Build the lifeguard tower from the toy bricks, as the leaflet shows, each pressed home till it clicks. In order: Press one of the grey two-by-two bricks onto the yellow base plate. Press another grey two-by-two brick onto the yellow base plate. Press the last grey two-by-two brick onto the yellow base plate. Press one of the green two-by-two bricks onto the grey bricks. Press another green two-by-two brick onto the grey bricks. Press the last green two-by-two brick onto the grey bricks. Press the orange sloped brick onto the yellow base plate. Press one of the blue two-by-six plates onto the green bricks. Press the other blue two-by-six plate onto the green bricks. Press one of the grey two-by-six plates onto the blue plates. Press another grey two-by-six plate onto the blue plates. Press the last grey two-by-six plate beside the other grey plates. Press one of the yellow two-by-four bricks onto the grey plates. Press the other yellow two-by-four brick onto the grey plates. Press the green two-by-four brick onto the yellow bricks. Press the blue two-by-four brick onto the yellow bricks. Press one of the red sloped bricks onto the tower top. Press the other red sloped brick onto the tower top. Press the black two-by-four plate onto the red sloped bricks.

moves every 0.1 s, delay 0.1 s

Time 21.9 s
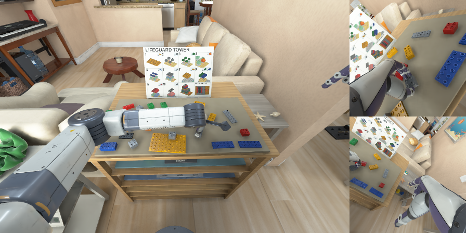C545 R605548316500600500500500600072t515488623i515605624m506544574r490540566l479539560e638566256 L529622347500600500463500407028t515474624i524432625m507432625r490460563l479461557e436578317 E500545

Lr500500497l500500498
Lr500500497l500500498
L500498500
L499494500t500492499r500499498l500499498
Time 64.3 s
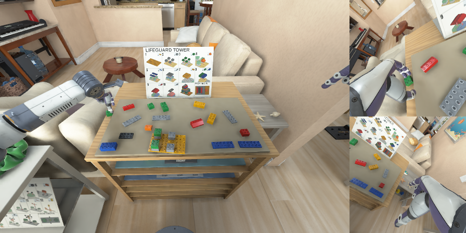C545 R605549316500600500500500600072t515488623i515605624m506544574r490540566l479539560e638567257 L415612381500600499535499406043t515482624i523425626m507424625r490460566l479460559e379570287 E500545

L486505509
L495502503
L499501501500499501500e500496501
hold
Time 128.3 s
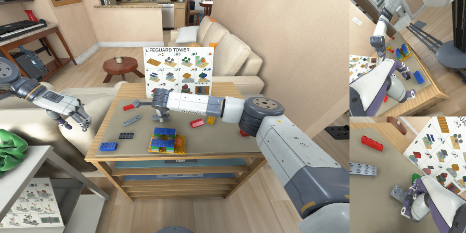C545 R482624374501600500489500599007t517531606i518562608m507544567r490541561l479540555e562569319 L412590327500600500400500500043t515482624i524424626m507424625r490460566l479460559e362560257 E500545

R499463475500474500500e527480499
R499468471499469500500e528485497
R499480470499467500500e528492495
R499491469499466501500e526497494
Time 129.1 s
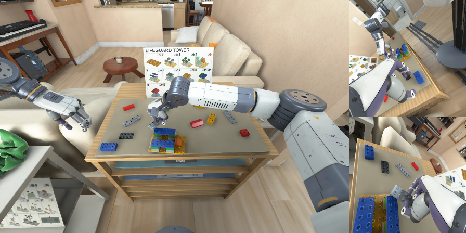C545 R481609350501600500417501556007t518531606i518562608m507544567r490541561l479540555e581561317 L412590327500600500400500500043t515482624i524424626m507424625r490460566l479460559e362560257 E500545

R498501471499468500500
R499500473499470500500
R499501479499477500500
R499502486499485500500
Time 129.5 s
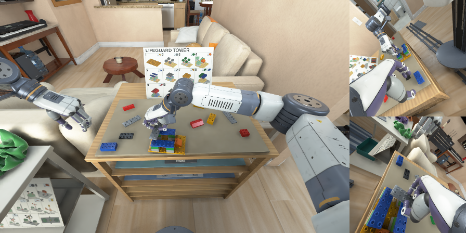C545 R481609339501600500401501515007t518531606i518562608m507544567r490541561l479540555e583563316 L412590327500600500400500500043t515482624i524424626m507424625r490460566l479460559e362560257 E500545

R499506493500492500500
R500509497e500502500
R500509499
R500505501
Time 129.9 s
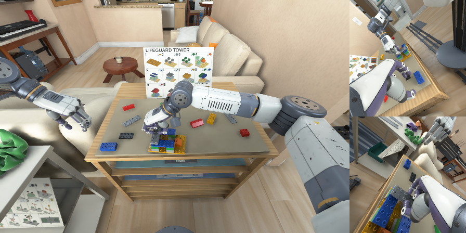C545 R481611336501600500400501505007t518531606i518562608m507544567r490541561l479540555e583565316 L412590327500600500400500500043t515482624i524424626m507424625r490460566l479460559e362560257 E500545

R500502501
hold
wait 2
R499500500
R499501500499500500500
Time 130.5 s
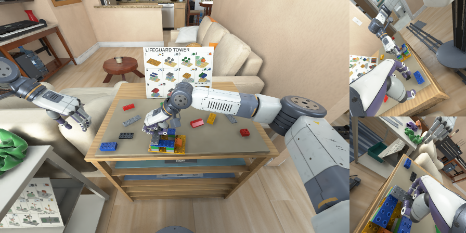C545 R481612336501600500400501505007t518531606i518562608m507544567r490541561l479540555e583565316 L412590327500600500400500500043t515482624i524424626m507424625r490460566l479460559e362560257 E500545

hold
R500502500
R500502500
R500503500
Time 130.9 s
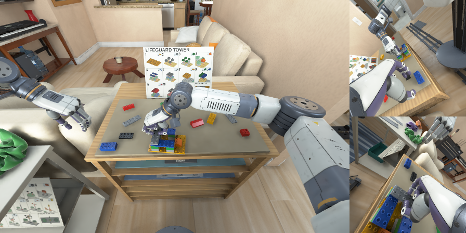C545 R480613336501600499400501505007t518531606i518562608m507544567r490541561l479540555e583566316 L412590327500600500400500500043t515482624i524424626m507424625r490460566l479460559e362560257 E500545

hold
hold
hold
R500504500
R500507500
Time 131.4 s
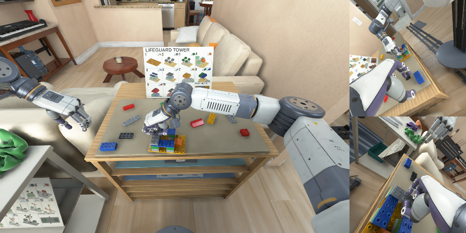C545 R480613336500600499400500505007t517531606i518562608m507544567r490541561l479540555e583566316 L412590327500600500400500500043t515482624i524424626m507424625r490460566l479460559e362560257 E500545

R500510500
R500513500500500500500
R500516500
R500519500
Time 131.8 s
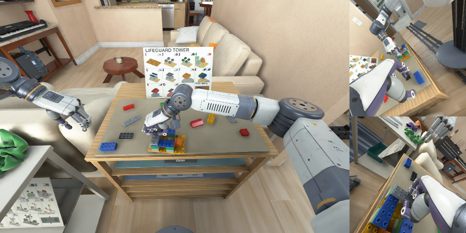C545 R480614337499600500400499505008t518531606i518563607m507544567r490541561l479540555e583567316 L412589328500600500400500500043t515482624i524424626m507424625r490460566l479460559e362560258 E500545

R500517500
hold
R500512500
R500507500
R500503500
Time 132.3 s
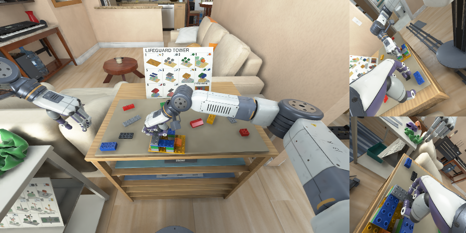C545 R480615337499600500400499505008t518531605i518563606m507544567r490541561l479540555e583568316 L412590328500600500400500500043t515482624i524424626m507424625r490460566l479460559e362560258 E500545

R500501500
R500501500
R500501500
hold
hold
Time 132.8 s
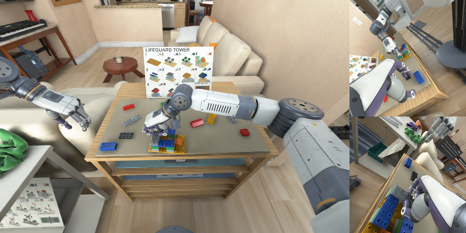C545 R480614336500600499400500505008t518531607i518562607m507544567r490541561l479540555e583567315 L412589327500600500400500500043t515482624i524424626m507424625r490460566l479460559e362560257 E500545

R500500500t500501499i500498499
R500499500t500500499i500499500
Rt500498500i500502500
R500498500t500496500i500504500
R500496500
R499493501t500498500m500500503r500500502l500500502
R496489504500503500500m500500505l500499503
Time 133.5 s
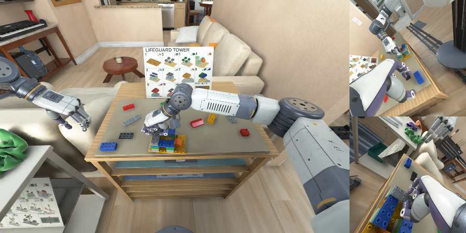C545 R480613336500600499400500505013t518527606i518566607m507544567r490541561l479540555e583567316 L412590327500600500400500500043t515482624i524424626m507424625r490460566l479460559e362560257 E500545

R490486509500506500500m500500505r500501503
R479489519500513500500m499500504r500500502l500499503
R469495529500519500500r500500502e469489509
R460500537500525500500r500500502e457488510
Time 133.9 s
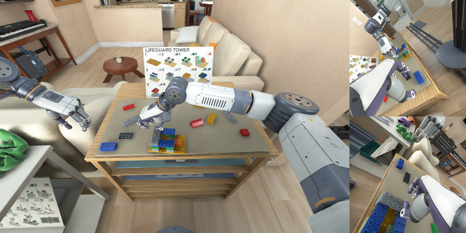C545 R474608342500600499402500518013t518527606i518566607m506544573r490541564l478539558e579564317 L412590327500600500400500500043t515482624i524424626m507424625r490460566l479460559e362560257 E500545

R456502541501528500500m500500501r500500502
R454508542501529500500
R455513542501528500500
R459518538501526500500
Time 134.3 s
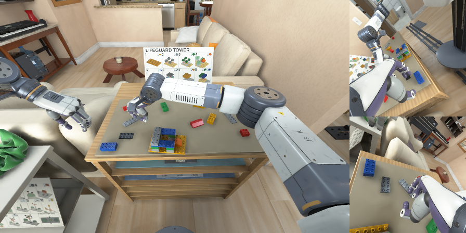C545 R456611358500600499416501554013t518527606i518566608m506544574r490541566l478539559e559561321 L412590327500600500400500500043t515482624i524424626m507424625r490460566l479460559e362560257 E500545

R466519531501522500500
R478516520501515500500
R489509511502508500500
R496504505
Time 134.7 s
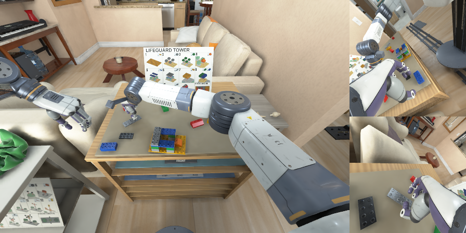C545 R445617369500600498433501574013t518527606i518566608m506544574r490541566l478539559e538563318 L412590327500600500400500500043t515482624i524424626m507424625r490460566l479460559e362560257 E500545

hold
hold
hold
R500506500
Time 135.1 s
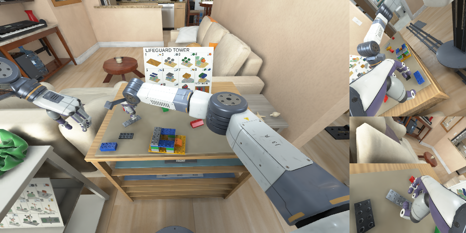C545 R444618370500600500434500575013t518527606i518566608m506544574r490541566l478539559e535564318 L412590327500600500400500500043t515482624i524424626m507424625r490460566l479460559e362560257 E500545

R500511500
R500515500
R499516500e499506498
R500515500e499505499
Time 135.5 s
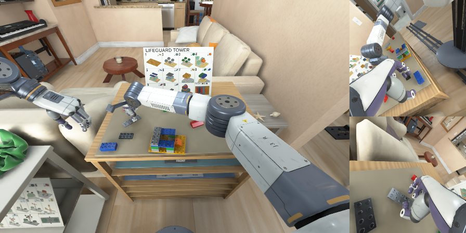C545 R444622370500600500434500575013t518527606i518566608m506544574r490541566l478539559e535566317 L412590327500600500400500500043t515482624i524424626m507424625r490460566l479460559e362560257 E500545

R500513500e498505499
R500509500
R500506500
hold
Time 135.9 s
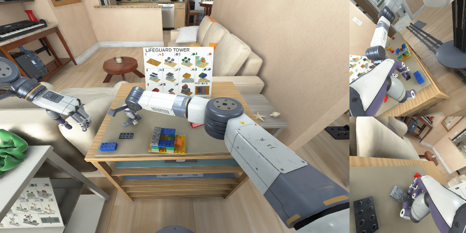C545 R443627370500600500434500575013t518527606i518566608m506544574r490541566l478539559e534567317 L412590327500600500400500500043t515482624i524424626m507424625r490460566l479460559e362560257 E500545

hold
Rt500505500i500495500
hold
hold
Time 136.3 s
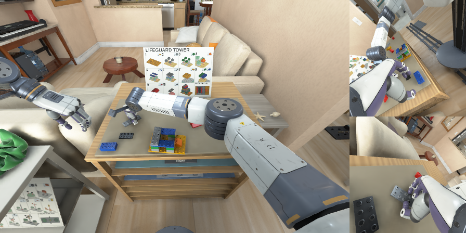C545 R443627370500600500434500575010t518529606i518564608m506544574r490541566l478539559e534568317 L412590327500600500400500500043t515482624i524424626m507424625r490460566l479460559e362560257 E500545

Rt500503500i501495500
Rt500499499i500498499
Rt500500498i500497498m500500497r500500497l501501498
Rt500502498i500496498
Rm500500497l501500497
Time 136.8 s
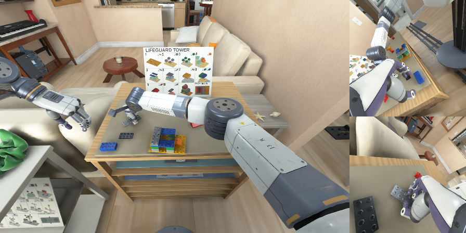C545 R443627370500600500434500575008t517529606i518561607m506544573r491541564l479539558e534568317 L412590327500600500400500500043t515482624i524424626m507424625r490460566l479460559e362560257 E500545

Rm500500497r499500497l500500498
Rm500500497l500500498
Rm500500497
hold
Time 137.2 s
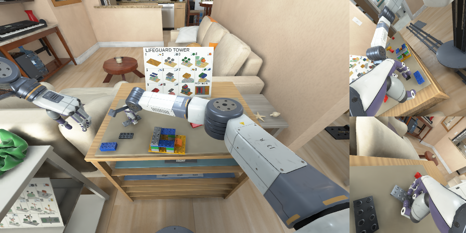C545 R443627370500600500434500575007t517530607i518562608m506544569r490541561l479540555e534568317 L412590327500600500400500500043t515482624i524424626m507424625r490460566l479460559e362560257 E500545

Rr500501499l500501499
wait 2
R500499500
R500497500
R500494500
R501491500500499500500
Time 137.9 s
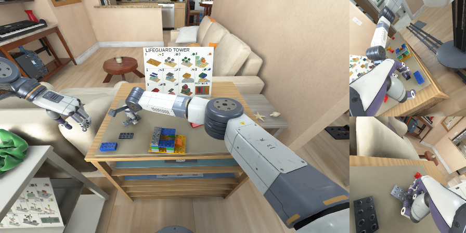C545 R444627370500600500434500575007t518531607i518562608m506544568r490541560l478541554e534568317 L412590327500600500400500500043t515482624i524424626m507424625r490460566l479460559e362560257 E500545

R505482497500497500500
R511473492500494500500
R524467482500489500500
R536468473500483500500e554483509
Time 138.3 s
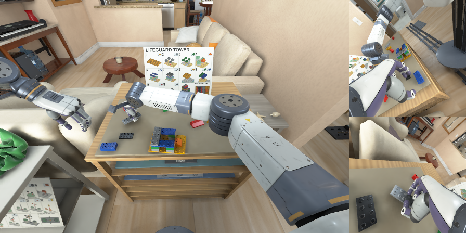C545 R446620368500600500431500572007t518531607i518562608m506544568r490541560l478541554e539564318 L412590327500600500400500500043t515482624i524424626m507424625r490460566l479460559e362560257 E500545

R546475466499478500500e563489505
R550485462499475500500e566495499
R551494461499474500500
R551499461499474500500
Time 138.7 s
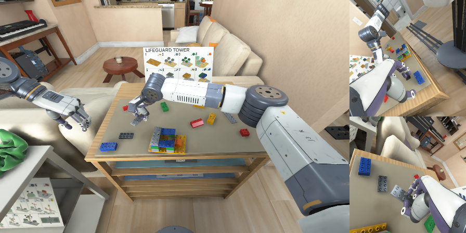C545 R463609356500600501413499550007t518531607i518562608m506544568r490541560l478541554e563560320 L412590327500600500400500500043t515482624i524424626m507424625r490460566l479460559e362560257 E500545

R549501463499475500500
R546501465499476500500
R535502472499481500500
R524504481499487499500
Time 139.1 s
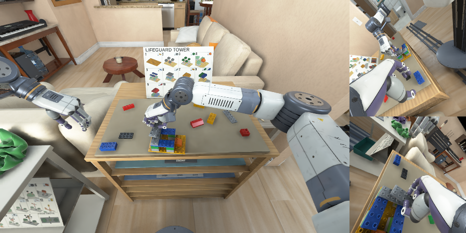C545 R482608341499600501401499517007t518531607i518562608m506544568r490541560l478541554e586562315 L412589327500600500400500500043t515482624i524424626m507424625r490460566l479460559e362560257 E500545

R512508491498493499500
R504509497
R501508500
R500505500
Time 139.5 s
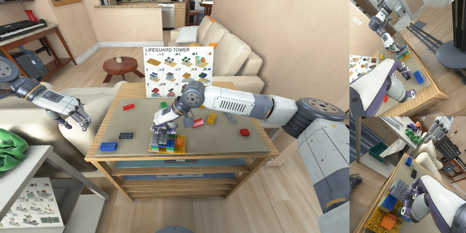C545 R489611336500600500400500505007t518531607i518562608m506544568r490541560l478541554e592565312 L412589327500600500400500500043t515482624i524424626m507424625r490460566l479460559e362560257 E500545

hold
hold
hold
R498500500500500501500
R497500499
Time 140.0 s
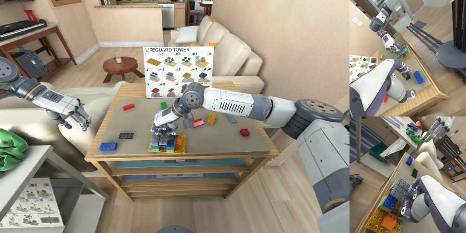C545 R489612336500600500400500505007t518531607i518562608m506544568r490541560l478541554e592566312 L412589327500600500400500500043t515482624i524424626m507424625r490460566l479460559e362560257 E500545

R497501499500500501500
hold
R499502500
hold
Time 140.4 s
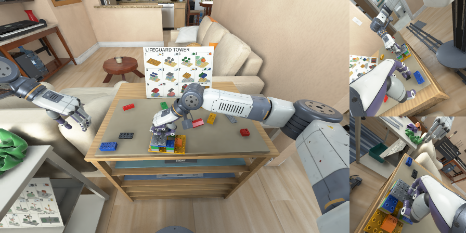C545 R488612335498600500400498505007t518531607i518562608m506544568r490541560l478541554e591566312 L412589327500600500400500500043t515482624i524424626m507424625r490460566l479460559e362560257 E500545

R500502500e500498500
R500502500e500498500
Re500499500
hold
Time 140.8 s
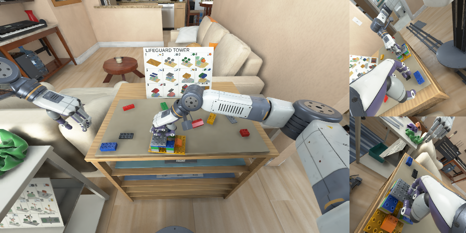C545 R488614335498600500400498505007t518531606i518562608m506544568r490541560l478541554e591566313 L412590327500600500400500500043t515482624i524424626m507424625r490460566l479460559e362560257 E500545

R500501500
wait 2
R500504500
R500507500
R500510500
R500512500
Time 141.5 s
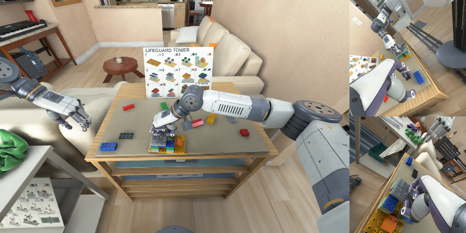C545 R488614336498600500400498505007t518531606i518562608m506544568r490541560l478541554e591567313 L412590328500600500400500500043t515482624i524424626m507424625r490459566l479460559e362560257 E500545

hold
R500509500
R500504500
R500501500i500497500
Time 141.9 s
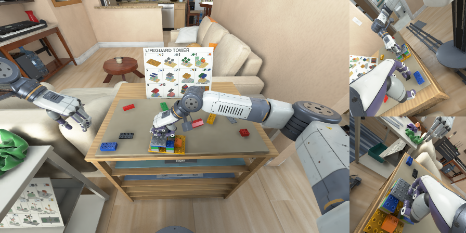C545 R488614336498600500400498505007t518531606i518563607m506544568r490541560l478541554e591567313 L412590328500600500400500500043t515482624i524424626m507424625r490460566l479460559e362560258 E500545

Rt500501500i500499500
R500501500t500499500i500501500
Rt500498500i500502500
hold
Rt500499500i500501500
R500500500
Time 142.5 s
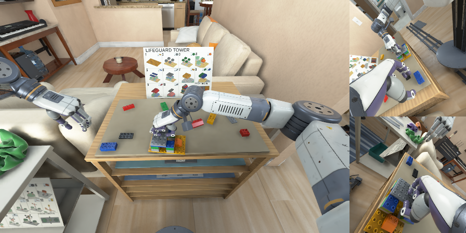C545 R488614335498600500400498505009t518529606i518563607m506544568r490541560l478541554e591567312 L412590327500600500400500500043t515482624i524424626m507424625r490460566l479460559e362560257 E500545

R500496500
R499493500t500504501i500498501m500500507r500499506l501498505
R499493497500502499500t500502500i500498500m500500506r500499505l501498504
R499497494501503499500t500502499m500500502r500500502l501499502
R499500494501503499500t500500499m500500502r500500502l500500502
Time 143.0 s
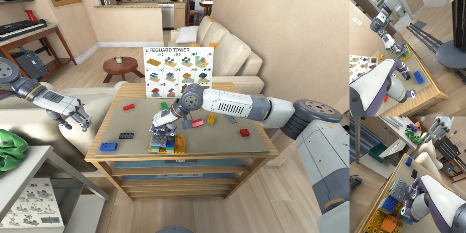C545 R488612335499600500400499506006t518531607i518562608m506543573r490540564l479539558e591566313 L412590327500600500400500500043t515482624i524424626m507424625r490460566l479460559e362560257 E500545

R499503497t500501499i500498499m500500499r500500499l500501500
R500505499t500500501i500499500m500500502r500500502l500500501
R500508500t500502500i500498500m500500499r500500499l500500499
R500508500t500500501i500501501m500500502r500500501l500500501
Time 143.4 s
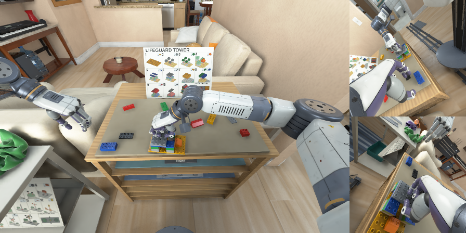C545 R488613333500600500400500509005t518532605i518561607m506543573r490541565l479539559e591566313 L412590327500600500400500500043t515482624i524424626m507424625r490460566l479460559e362560257 E500545

R500511500t500502500i500499500m500501500l501500500
R500516500i500499500m500500498r500500498l501500498e499504500
R501520500m500500497r500500497
R501519500m500500497
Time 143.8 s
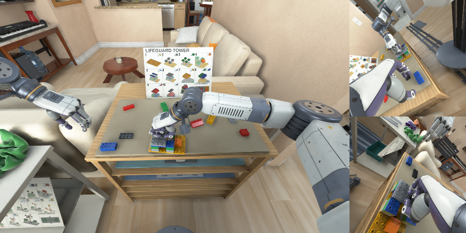C545 R487614334499600501400499509003t517534604i518560605m506544573r490541565l479539559e591566313 L412590328500600500400500500043t515482624i524424626m507424625r490460566l479460559e362560258 E500545

Rm500500497r500500497l500500498
R502513500
R502507499
R502500500m500500498r500501498l500501499
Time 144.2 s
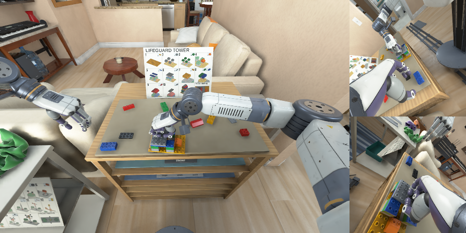C545 R487614334498600501400498509000t517536602i519559604m506543569r490540561l479539556e591566313 L412589328500600500400500500043t515482624i524424626m507424625r490460566l479460559e362560258 E500545

R502495500
R501494500t500499502i500499502l500501499
hold
Rt500498501i500501501m500500506r500499503l500500502
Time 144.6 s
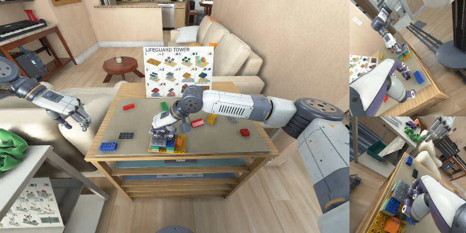C545 R488613333500600500400500509002t518535605i518559607m506543567r490541560l478540555e591565313 L412589327500600500400500500043t515482624i524424626m507424625r490460566l479460559e362560257 E500545

R500500500
Rm500500503
R500499500m500500502r500500502l500500502
R500498500m500500502r500500502
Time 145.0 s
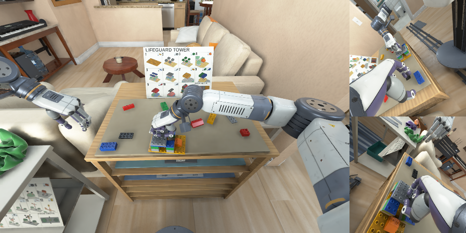C545 R488612333500600500400500509004t517533606i518560608m506543572r490540562l478540556e591565313 L412589327500600500400500500043t515482624i524424626m507424625r490460566l479460559e362560257 E500545

R504495502r500500502l500500502
R510491505500499500500r500500502
R523489512500497500500t500494501i499506500r500500502
R538489520500495500500l501499501
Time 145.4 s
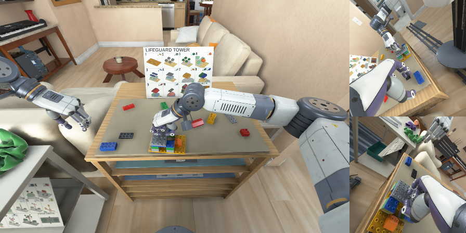C545 R489610334500600500400500508004t517533606i518560608m507543574r490540565l478540558e593564312 L412590327500600500400500500043t515482624i524424626m507424625r490460566l479460559e362560257 E500545

R551492526500494500500
R558496529500493500500t500498499e528498483
R560499530499492499500
R560500531499492499500
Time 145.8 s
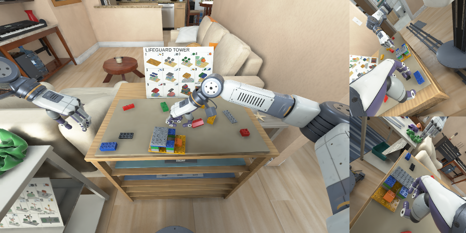C545 R508607344499600501400499500013t517527607i517566608m506543574r490540566l479539559e603564306 L412590327500600500400500500043t515482624i524424626m507424625r490460566l479460559e362560257 E500545

R560502531500492500500
R560504531500493500500
R560507530500493499500e506500495
R560511530500493499500e500499501
